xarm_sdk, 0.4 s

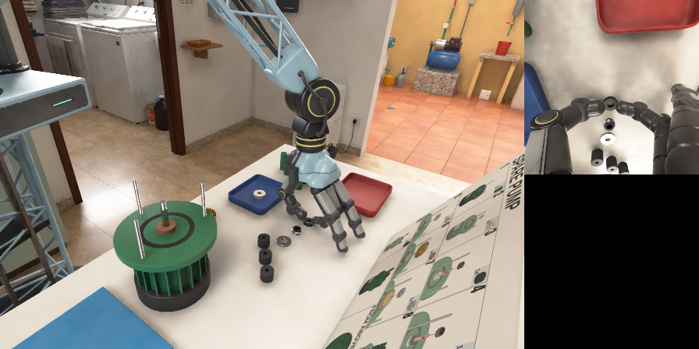R 808 174 9, 11 -5 -99, 92 -38 12, 16, tips 0 -22 158, 30 106 172, 0 17 161, -30 100 173. Base. Camera 896 -412 467, -29 81 -51, 94 35 3
arm.set_servo_cartesian([808.0, 173.7, 8.8, 173.1, 0.5, 67.7])
arm.set_gripper_position(88)
arm.move_thumb(0.0, -22.2, 157.5)
arm.move_index(30.3, 105.6, 171.5)
arm.move_middle(0.0, 16.8, 160.7)
arm.move_ring(-30.3, 100.1, 173.3)
base.move(0.0, 0.0, 0.0)

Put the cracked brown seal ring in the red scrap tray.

arm.set_servo_cartesian([808.1, 173.9, 11.2, 173.1, 0.6, 68.2])
arm.set_gripper_position(157)
arm.move_thumb(0.0, -29.4, 157.5)
arm.move_index(30.3, 116.1, 164.0)
arm.move_middle(0.0, 24.9, 160.1)
arm.move_ring(-30.3, 113.6, 165.3)
